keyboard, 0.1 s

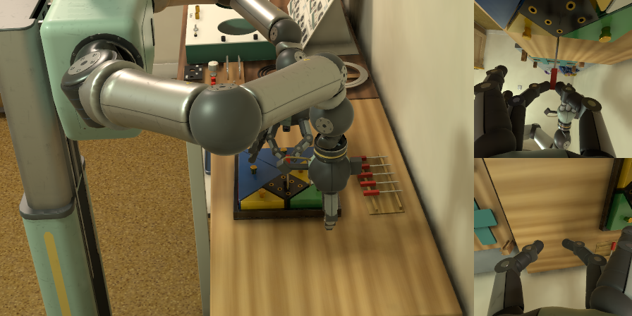R 135 882 1136, 0 100 9, 0 -9 100, 30, tips 0 -25 145, 23 102 130, 0 23 146, -23 103 129. L 72 888 1358, -9 49 -86, 100 5 -8, 5, tips 0 12 145, 23 -78 145, 0 -11 146, -23 -78 145. Camera 1036, -2 55 84, 100 4 0

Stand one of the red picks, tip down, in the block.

L> d1 f4 x5
